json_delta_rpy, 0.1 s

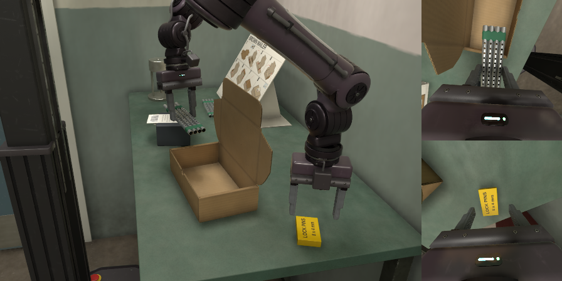R 500 -262 62, 0 0 -100, 96 -29 0, 77. L 252 84 149, 7 -20 -98, -94 -33 0, 47. Base. Camera 203 -883 532, 12 90 -43, 99 -13 1

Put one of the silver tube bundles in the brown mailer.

{"right": {"position": {"x": 0.1, "y": -0.4, "z": -0.2}}, "left": {"position": {"x": 6.9, "y": -21.7, "z": -3.7}, "rotation": {"roll": -0.1, "pitch": -0.2, "yaw": -1.3}, "grip": 0.34}}
